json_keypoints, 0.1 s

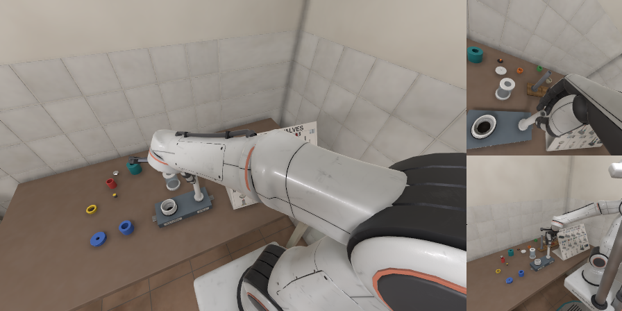R 470 87 189, 0 -1 -100, 88 -47 0, 12, tips 22 50 177, 34 83 178, 9 84 178, -14 57 88, -29 56 79. Base. Camera 14 124 737, 64 -28 -71, -40 -92 0
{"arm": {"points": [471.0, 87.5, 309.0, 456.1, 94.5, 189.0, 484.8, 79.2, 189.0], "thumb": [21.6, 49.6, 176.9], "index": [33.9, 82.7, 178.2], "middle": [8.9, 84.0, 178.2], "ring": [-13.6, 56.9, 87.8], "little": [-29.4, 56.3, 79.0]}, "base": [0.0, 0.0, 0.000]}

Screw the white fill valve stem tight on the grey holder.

{"arm": {"points": [473.1, 87.4, 308.6, 466.2, 94.8, 188.7, 478.6, 79.1, 188.6], "thumb": [22.2, 61.1, 174.0], "index": [32.9, 77.7, 177.1], "middle": [8.8, 78.7, 176.1], "ring": [-14.6, 57.9, 83.8], "little": [-29.4, 57.3, 76.0]}, "base": [0.0, -0.1, 0.000]}
